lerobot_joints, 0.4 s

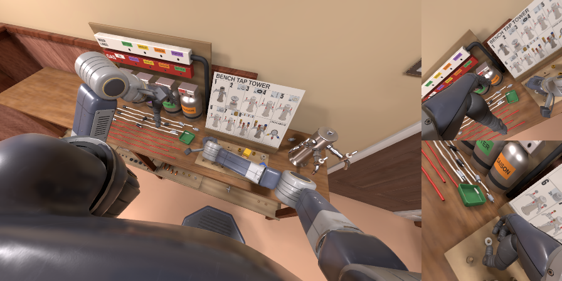R joints -13 43 -77 63 10 -57 63, 444 170 806, 0 0 -100, 90 43 0, 17, tips 17 24 107, 17 69 108, 6 43 74, -10 40 66, -22 39 59. L joints 74 58 -50 130 60 -108 27, 382 296 1130, 0 0 -100, -100 0 0, 96, tips 15 12 123, 21 -106 124, 4 -106 125, -13 -107 122, -28 -104 102. Torso joints 660. Base. Camera 98 25 1507, 50 18 -85, 33 -94 0
{"right_j1.pos": -12.6, "right_j2.pos": 43.2, "right_j3.pos": -77.4, "right_j4.pos": 62.9, "right_j5.pos": 9.6, "right_j6.pos": -57.0, "right_j7.pos": 63.1, "right_grip.pos": 18, "right_thumb_x.pos": 17.3, "right_thumb_y.pos": 23.9, "right_thumb_z.pos": 106.5, "right_index_x.pos": 17.4, "right_index_y.pos": 69.1, "right_index_z.pos": 108.1, "right_middle_x.pos": 6.4, "right_middle_y.pos": 43.4, "right_middle_z.pos": 74.3, "right_ring_x.pos": -9.7, "right_ring_y.pos": 40.3, "right_ring_z.pos": 66.1, "right_little_x.pos": -21.5, "right_little_y.pos": 38.6, "right_little_z.pos": 59.3, "left_j1.pos": 74.1, "left_j2.pos": 57.8, "left_j3.pos": -49.9, "left_j4.pos": 129.7, "left_j5.pos": 60.0, "left_j6.pos": -108.1, "left_j7.pos": 26.7, "left_grip.pos": 100, "left_thumb_x.pos": 15.0, "left_thumb_y.pos": 12.0, "left_thumb_z.pos": 123.1, "left_index_x.pos": 21.1, "left_index_y.pos": -105.7, "left_index_z.pos": 124.2, "left_middle_x.pos": 4.0, "left_middle_y.pos": -106.2, "left_middle_z.pos": 125.3, "left_ring_x.pos": -12.5, "left_ring_y.pos": -106.9, "left_ring_z.pos": 121.5, "left_little_x.pos": -28.1, "left_little_y.pos": -104.4, "left_little_z.pos": 102.2, "t1.pos": 660.1, "forward.pos": 0.0, "left.pos": 0.0, "turn_left.pos": 0.0}

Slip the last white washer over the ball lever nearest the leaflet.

{"right_j1.pos": -13.0, "right_j2.pos": 43.2, "right_j3.pos": -79.0, "right_j4.pos": 61.1, "right_j5.pos": 9.5, "right_j6.pos": -55.2, "right_j7.pos": 64.8, "right_grip.pos": 18, "right_thumb_x.pos": 17.3, "right_thumb_y.pos": 24.1, "right_thumb_z.pos": 106.9, "right_index_x.pos": 17.4, "right_index_y.pos": 69.1, "right_index_z.pos": 108.1, "right_middle_x.pos": 6.4, "right_middle_y.pos": 43.4, "right_middle_z.pos": 74.4, "right_ring_x.pos": -9.7, "right_ring_y.pos": 40.4, "right_ring_z.pos": 65.6, "right_little_x.pos": -21.4, "right_little_y.pos": 38.6, "right_little_z.pos": 59.4, "left_j1.pos": 74.2, "left_j2.pos": 57.7, "left_j3.pos": -50.0, "left_j4.pos": 129.7, "left_j5.pos": 59.9, "left_j6.pos": -108.1, "left_j7.pos": 26.6, "left_grip.pos": 100, "left_thumb_x.pos": 15.0, "left_thumb_y.pos": 12.0, "left_thumb_z.pos": 123.1, "left_index_x.pos": 21.1, "left_index_y.pos": -105.7, "left_index_z.pos": 124.2, "left_middle_x.pos": 4.0, "left_middle_y.pos": -106.2, "left_middle_z.pos": 125.3, "left_ring_x.pos": -12.5, "left_ring_y.pos": -106.9, "left_ring_z.pos": 121.5, "left_little_x.pos": -28.1, "left_little_y.pos": -104.4, "left_little_z.pos": 102.2, "t1.pos": 660.4, "forward.pos": 0.0, "left.pos": 0.2, "turn_left.pos": 0.0}
